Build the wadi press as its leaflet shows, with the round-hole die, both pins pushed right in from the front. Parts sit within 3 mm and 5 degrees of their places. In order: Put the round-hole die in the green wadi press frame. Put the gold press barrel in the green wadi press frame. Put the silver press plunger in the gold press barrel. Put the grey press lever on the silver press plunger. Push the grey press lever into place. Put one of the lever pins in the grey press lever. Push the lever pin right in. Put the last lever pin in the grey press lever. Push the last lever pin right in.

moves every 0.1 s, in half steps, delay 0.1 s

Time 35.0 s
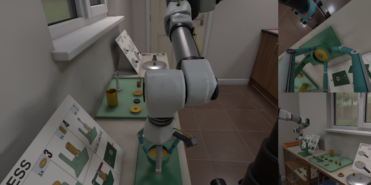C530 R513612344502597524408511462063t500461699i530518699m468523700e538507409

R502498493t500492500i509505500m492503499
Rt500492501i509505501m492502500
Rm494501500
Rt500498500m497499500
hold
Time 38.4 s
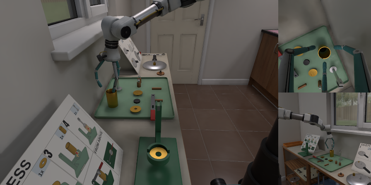C530 R461600447484599501449491586075t500456699i538522699m462522699e556499475

R505510509
R504502502
hold
hold
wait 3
R502496496
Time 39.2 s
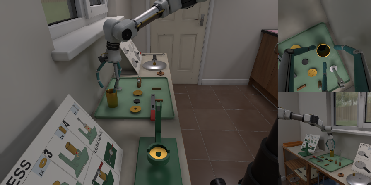C530 R461602450483599501451490586075t500456699i538522699m462522699e557500476

hold
hold
R503496497
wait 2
R503508497
R504522496
R506534495
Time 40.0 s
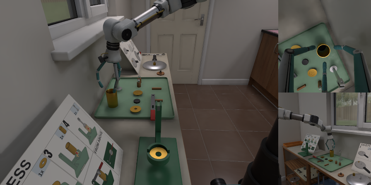C530 R461603449483599501451490586075t500456699i538522699m462522699e557501475

R504536496e496516487
R503532497499500501500e495514488
R503526497
R503516497
R503506497
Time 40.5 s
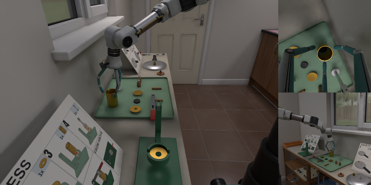C530 R461610449483599501451491586075t500456699i538522699m462522699e556504474

hold
hold
Rt500505500i496498500m504498500
hold
Rt500505500i496498500m504498500
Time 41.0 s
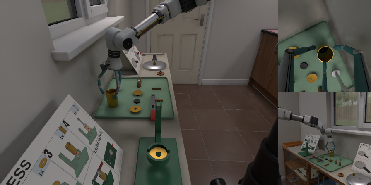C530 R461611449483599500451491586071t500458699i537521699m464521699e556504473

Rt500505500i496497500m504498500
Rt500505500i496497500m504498500
Rt500505500i496497500m504498500
Rt500505500i496498500m504497500
Rt500505500i496498500m504497500
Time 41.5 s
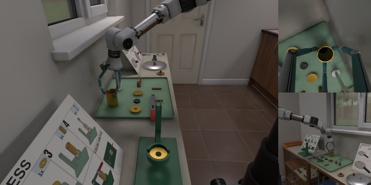C530 R461611449483599500451491586058t500466699i531518699m469518699e556504474

Rt500499500i500501500m504497500
Rt500503499i497498499
Rt500509498i489493498m510494498
Rt500515496i481489495m516491495
Rt500517496i479488494m519489494
hold
Rt500515497m518489495
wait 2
R501480499
R501466499
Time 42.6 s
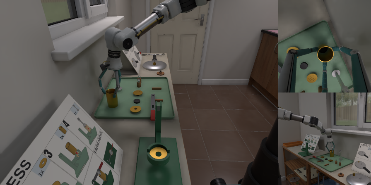C530 R461611449483599501450491586052t500468699i530517699m473516699e556504473

R501454499
R503452497
R504462496i481487495
R503474497
hold
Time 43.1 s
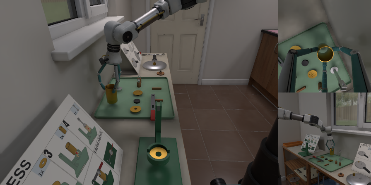C530 R461604449483598501451491586052t500468699i529517699m472516699e557501476

hold
R503492497
hold
hold
R499482487500496500500
R499468472501490499500
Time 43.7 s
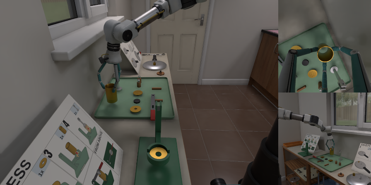C530 R461603449483599500450491586052t500468699i529517699m472516699e557501476

R502450436503472497500
R510440403504456496500e477474477
R523438375502446496500e472472474
R533444363502442496500e472474471
R544452359502442496500i481486495m519490495e473480470
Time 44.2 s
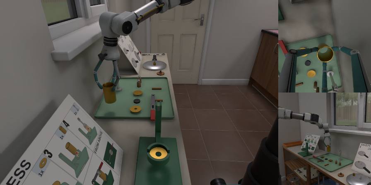C530 R463593431485599498429491570052t500468699i529517699m472516699e554496473

R549456360502442496500e475482469
R556460359502442496500e475484466
R563464361499442496500e479492468
R567466362497442497500e479490468
R572470364499442499500e478494463
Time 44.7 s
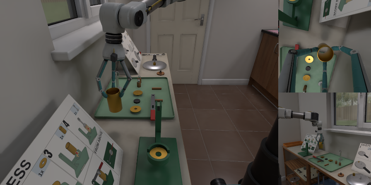C530 R474585401490599493406493533052t500468699i530516699m473516699e549492467

R577474367499442499500e477496459
R581476369499442499500e477498456
R584480372497442500500e480496459
R589486375496442501500e479500455
R595492378496442501500e480502454
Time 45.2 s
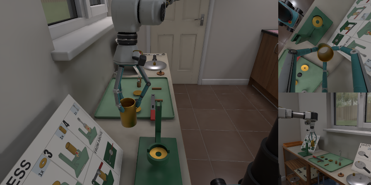C530 R491581372494599489401493490052t500468699i530516699m473516699e544491458

R599498385496442501500i480488494m517489495e484508458
R599510404496448501500e488518462
R591524424496456501500e493520474
R564532454
R534534478497488500500
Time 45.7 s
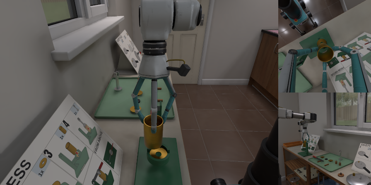C530 R511584351498599485412491453052t500468699i530517699m473516699e540493448

R513524494
R504512499
hold
hold
hold
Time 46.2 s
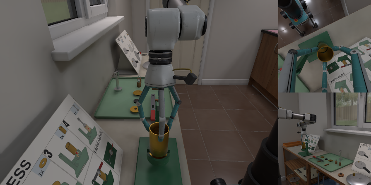C530 R514588349499599484413491451052t500468699i530517699m473516699e540496447

R503504500500498500500
R503510500501498499500
R503516500
R501516499
R501516499
R503514500
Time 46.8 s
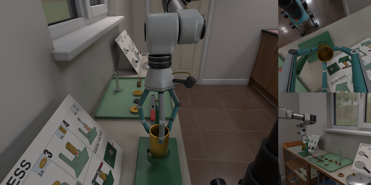C530 R514591350500599484414492450052t500468699i530517699m473516699e540498446

R501508499
R501504499
hold
hold
hold
